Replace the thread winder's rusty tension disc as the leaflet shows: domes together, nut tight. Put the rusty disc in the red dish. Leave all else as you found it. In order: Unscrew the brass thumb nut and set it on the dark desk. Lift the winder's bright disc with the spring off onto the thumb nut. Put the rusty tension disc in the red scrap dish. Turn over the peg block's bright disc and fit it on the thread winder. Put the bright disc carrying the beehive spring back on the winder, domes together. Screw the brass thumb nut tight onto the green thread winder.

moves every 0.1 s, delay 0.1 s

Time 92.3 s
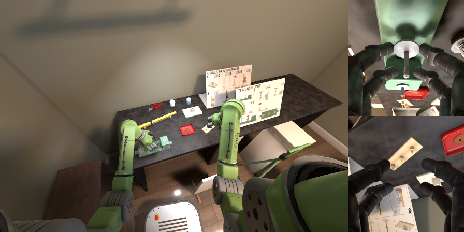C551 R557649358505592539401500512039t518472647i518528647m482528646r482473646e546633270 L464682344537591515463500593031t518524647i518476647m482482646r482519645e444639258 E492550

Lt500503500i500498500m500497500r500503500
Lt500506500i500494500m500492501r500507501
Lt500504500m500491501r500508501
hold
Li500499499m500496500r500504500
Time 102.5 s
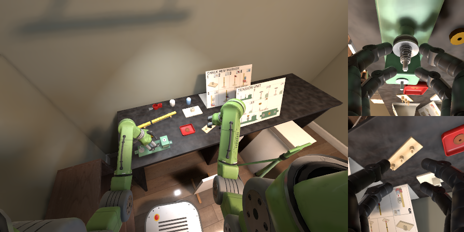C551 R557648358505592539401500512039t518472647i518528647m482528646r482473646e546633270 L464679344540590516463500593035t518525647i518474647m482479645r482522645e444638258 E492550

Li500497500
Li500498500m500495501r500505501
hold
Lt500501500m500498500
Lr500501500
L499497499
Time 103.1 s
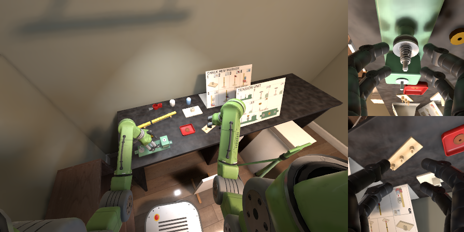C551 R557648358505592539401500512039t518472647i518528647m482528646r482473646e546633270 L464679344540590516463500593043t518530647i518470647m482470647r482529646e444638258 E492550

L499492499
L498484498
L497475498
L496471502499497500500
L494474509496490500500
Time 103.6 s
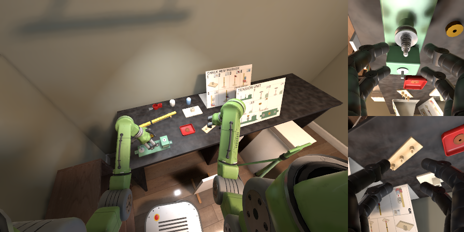C551 R557648358505592539401500512039t518472647i518528647m482528646r482473646e546633270 L463670344540590517461500592044t518530647i518470647m482470646r482530646e443635260 E492550

L493486517491480502500
L493500525487468504500
L494513529485460507500
L494520531484457510500
L494521531485459512500
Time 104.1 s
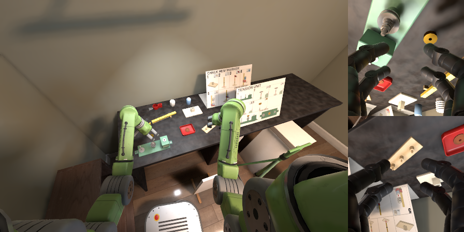C551 R557648358505592539401500512039t518472647i518528647m482528646r482473646e546633270 L459671357523596513418512556044t518530647i518470647m482470646r482530646e445629273 E492550

L493521530486462513500
L494518525489468513500
L496513517492477511500
L497508509496486507500
L498503503499494503500
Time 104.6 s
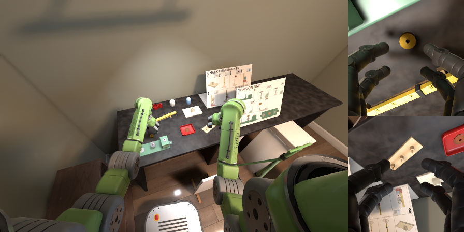C551 R557648358505592539401500512039t518472647i518528647m482528646r482473646e545633269 L456680367501600500400501509044t518530647i518470647m482470646r482530646e449619290 E492550

hold
hold
L500499499
L500503499
L500509499
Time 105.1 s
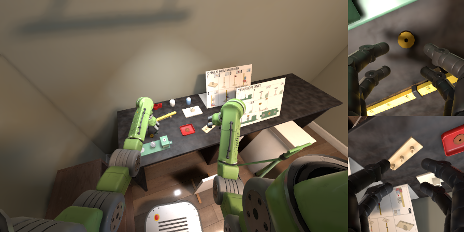C551 R557648358505592539401500512039t518472647i518528647m482528646r482473646e546633270 L456680368500600500400500507044t518530647i518470647m482470646r482530646e449619291 E492550

L500515499
L499518499
L499518498
L499514498
L500508499
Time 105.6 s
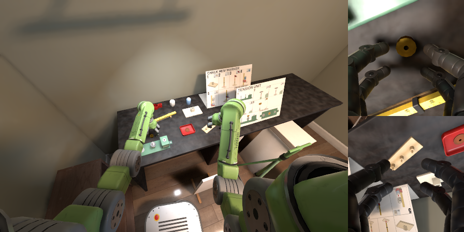C551 R557648358505592539401500512039t518472647i518528647m482528646r482473646e546633269 L455689367500600500400500508044t518530647i518470647m482470646r482530646e449621291 E492550

hold
hold
hold
Lt500494500i500505500m500505500r500495500
Lt500488500i500511500m500511500r500489500
Lt500487500i500512500m500512500r500489500
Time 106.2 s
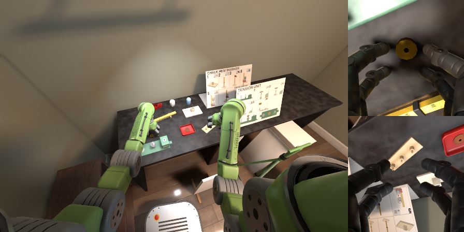C551 R557648358505592539401500512039t518472647i518528647m482528646r482473646e546633270 L456690368500600500400500507034t518525647i518475647m482474647r482525646e449621291 E492550

Lt500494500i500511500m500511500r500489500
Lt500497500i500505500m500505500r500495500
Lt500497499i500502499m500501500r500499500
Lt500492497i500508497m500505498r500496498
Lt500488495i500514494m500511495r500489495
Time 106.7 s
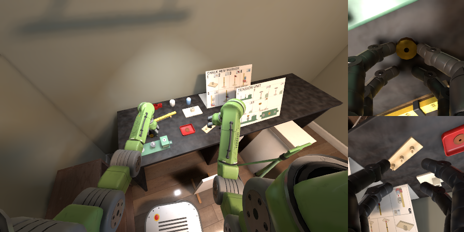C551 R557648358505592539401500512039t518472647i518528647m482528646r482473646e546633270 L456690368500600500400500507023t518519647i518480647m482484646r482516646e449621291 E492550

Lt500486495i500518493m500514494r500486494
hold
Lr500495498
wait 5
L500497499
L500493499
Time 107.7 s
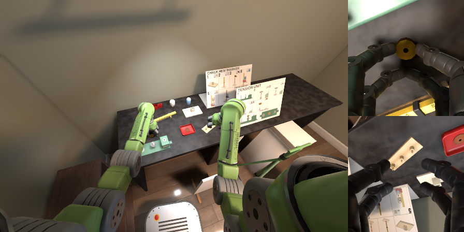C551 R557648358505592539401500512039t518472647i518528647m482528646r482473646e546633269 L456690368500600500400500507020t518518647i518481646m482494642r482506642e449621291 E492550

L500485499
L500477498
L499471496500494500500
L498469493500483500500
L497472488499468500500
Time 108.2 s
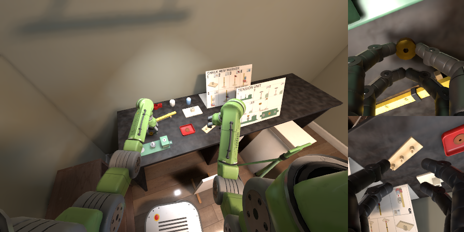C551 R557648358505592539401500512039t518472647i518528647m482528646r482473646e546633269 L455678366500600501400500497020t518518647i518481646m482494642r482506642e449619289 E492550

L496477485499454500500
L495480482499444500500
L495482479499440500500
L497484477499439500500
L499487475499440500500
